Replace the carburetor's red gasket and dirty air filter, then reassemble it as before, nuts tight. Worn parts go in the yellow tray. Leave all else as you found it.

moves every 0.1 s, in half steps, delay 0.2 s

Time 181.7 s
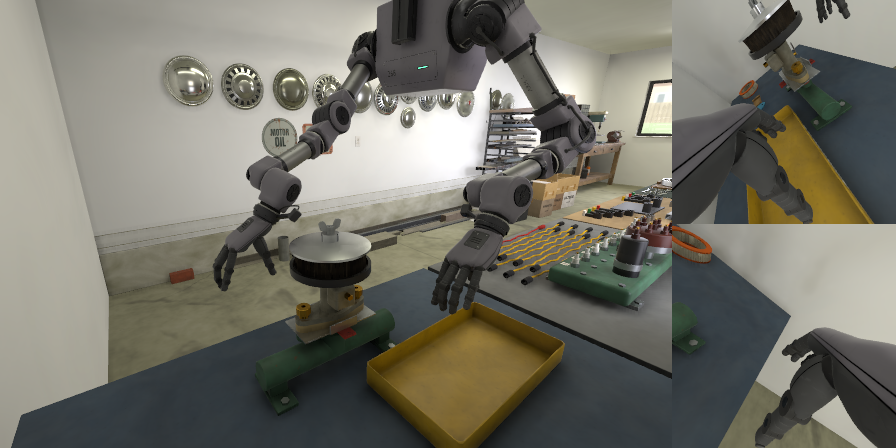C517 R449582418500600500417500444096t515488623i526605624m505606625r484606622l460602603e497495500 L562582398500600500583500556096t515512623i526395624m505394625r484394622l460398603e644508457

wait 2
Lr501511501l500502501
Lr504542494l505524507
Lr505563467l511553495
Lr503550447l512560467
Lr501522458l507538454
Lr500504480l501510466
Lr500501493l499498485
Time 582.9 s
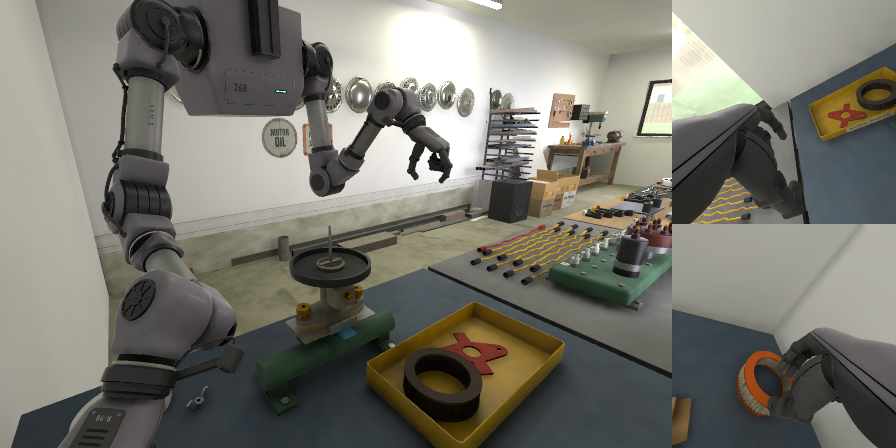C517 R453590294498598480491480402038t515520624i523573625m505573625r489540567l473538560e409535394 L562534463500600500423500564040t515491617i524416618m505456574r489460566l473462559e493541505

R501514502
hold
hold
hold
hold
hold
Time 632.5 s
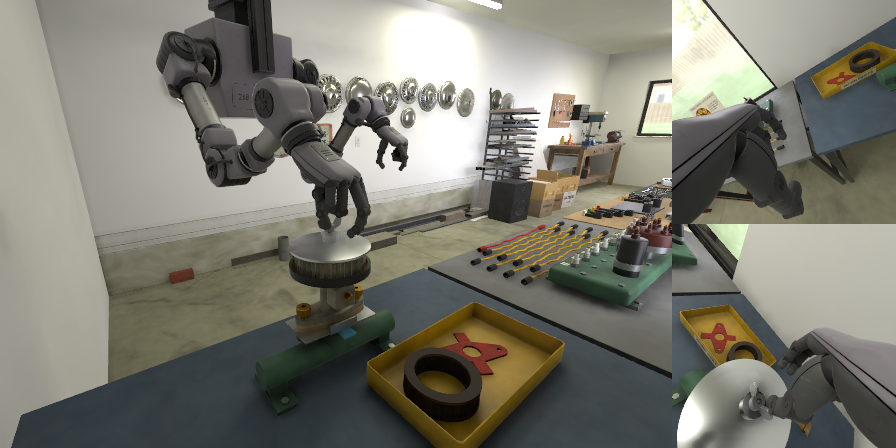C517 R500539380500600500582500442041t516522623i523577625m505577625r489540566l473538560e435523450 L547534521500600500424500566040t515491617i524416618m505456574r489460566l473462559e479541565

R529502536501504502500t500495501
R540502516t502496500
R546500495500504500500t503498500
R537500473
R521498458499504498500t503503500
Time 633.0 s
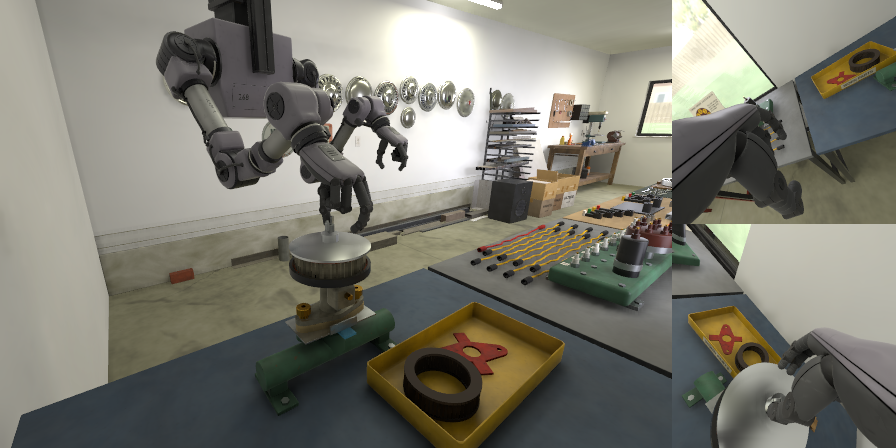C517 R504540387499600500580501440049t512513624i523577625m505577625r489540566l473538560e438525457 L547534521500600500424500566040t515491617i524416618m505456574r489460566l473462559e479541564

R495498454499504498500t502505500
R473500460500504500500t501506500
R458500478500504500500t499506500
R452500499500504500500t497504500
R459504523500504500500t496501500
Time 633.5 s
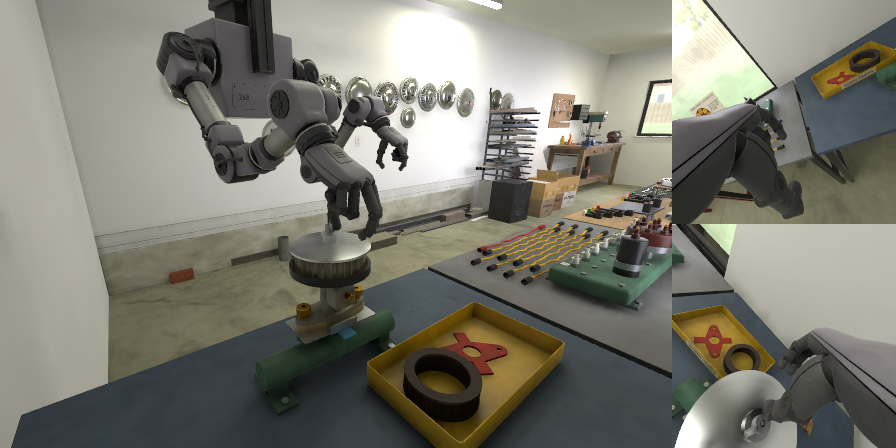C517 R505539378500600500578500437046t519516625i523577625m505577625r489540566l473538560e439520451 L547534521500600500424500566040t515491617i524416618m505456574r489460566l473462559e479541565

R472504540t496498500
R498504547500502500500t497496500
R524502543t499495500
R539500524t500495500
R546500505t502496500
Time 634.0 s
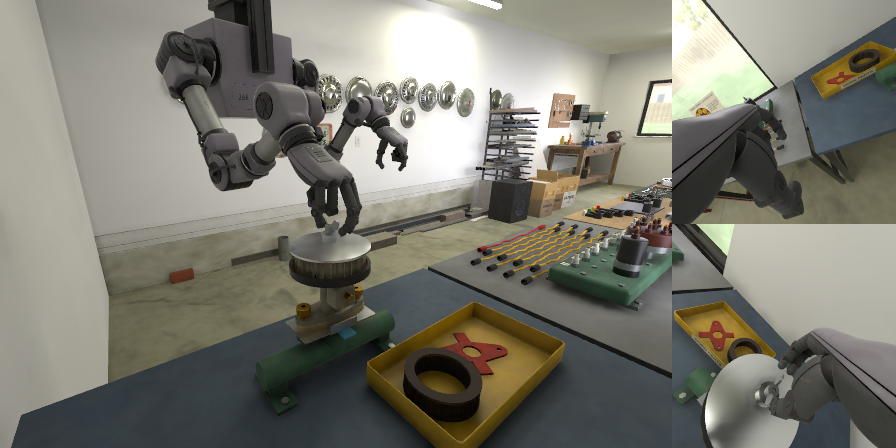C517 R499540385500600500576500435043t513520624i523577625m505577625r489540566l473538560e434526456 L547534521500600500425500566040t515491617i524416618m505456574r489460566l473462559e479541564

R540500479t503499500
R525500462t504501500
R503498455t503504500
R482498458t502505500
R464500473t499506500
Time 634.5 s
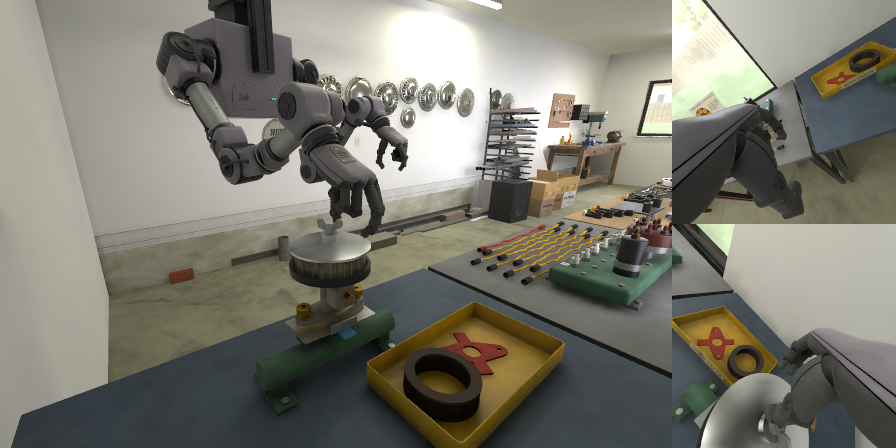C517 R508540382500600500576500435051t515511624i523577625m505577625r489540566l473538560e441522455 L547534521500600500424500566040t515491617i524416618m505456574r489460566l473462559e479541564

R452500491498500501500t497505500
R455502515
R466504534t495498500
R490504546t496496500
R514504546t498495500
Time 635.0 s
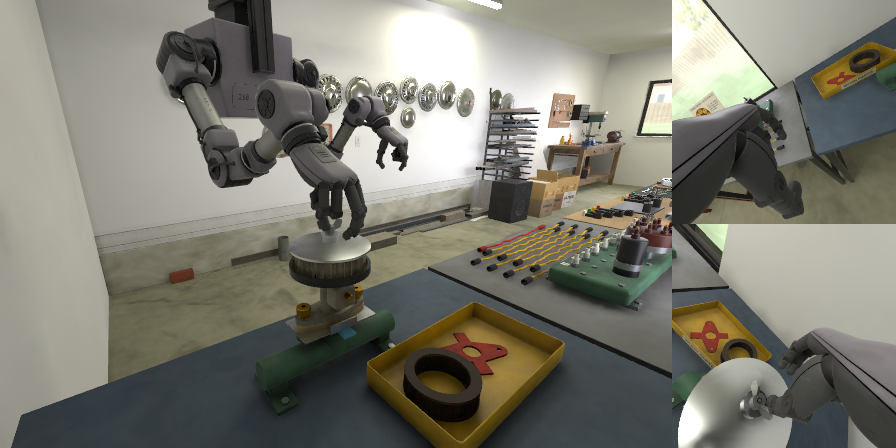C517 R499539380500600500575500434041t516522624i523577625m505577625r489540566l473538560e435523452 L547534521500600500424500566040t515491617i524416618m505456574r489460566l473462559e479541565

R533502529t500495500
R546500510t502496500
R544498486t503498500
R533498468t504500500
R512500455t504503500
